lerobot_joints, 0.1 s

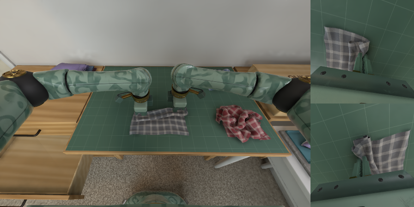R joints 88 27 -91 97 106 -100 12, 509 -95 823, 5 1 -100, -100 0 -5, 4. L joints 91 21 -96 97 106 -97 17, 488 56 820, 5 0 -100, 100 0 5, 4. Torso joints 254. Base. Head 0 52. Camera 179 0 1281, 62 0 -78, 0 -100 0
{"right_j1.pos": 88.1, "right_j2.pos": 27.0, "right_j3.pos": -90.8, "right_j4.pos": 96.8, "right_j5.pos": 105.5, "right_j6.pos": -100.1, "right_j7.pos": 11.7, "right_grip.pos": 3, "left_j1.pos": 90.9, "left_j2.pos": 21.3, "left_j3.pos": -95.7, "left_j4.pos": 97.5, "left_j5.pos": 105.8, "left_j6.pos": -97.4, "left_j7.pos": 17.3, "left_grip.pos": 3, "t1.pos": 253.7, "forward.pos": 0.0, "left.pos": 0.0, "turn_left.pos": 0.0, "pan.pos": 0.1, "tilt.pos": 51.6}

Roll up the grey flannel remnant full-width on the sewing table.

{"right_j1.pos": 89.9, "right_j2.pos": 28.6, "right_j3.pos": -91.4, "right_j4.pos": 103.0, "right_j5.pos": 101.4, "right_j6.pos": -100.3, "right_j7.pos": 16.8, "right_grip.pos": 5, "left_j1.pos": 92.9, "left_j2.pos": 22.4, "left_j3.pos": -96.6, "left_j4.pos": 102.9, "left_j5.pos": 102.0, "left_j6.pos": -97.8, "left_j7.pos": 22.4, "left_grip.pos": 5, "t1.pos": 254.0, "forward.pos": -0.1, "left.pos": 0.0, "turn_left.pos": 0.0, "pan.pos": 0.1, "tilt.pos": 51.7}
